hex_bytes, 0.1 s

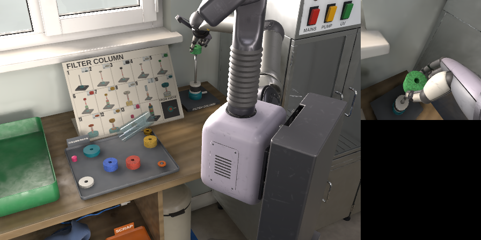R 62 564 1465, -33 90 28, 64 0 77, 28, tips 13 11 104, 13 64 105, 5 38 53, -8 37 46. Base. Camera 811, 0 53 85, 100 1 0

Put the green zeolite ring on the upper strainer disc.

7C07FE886800800800D7D800800800800800800800800800800800800800800800
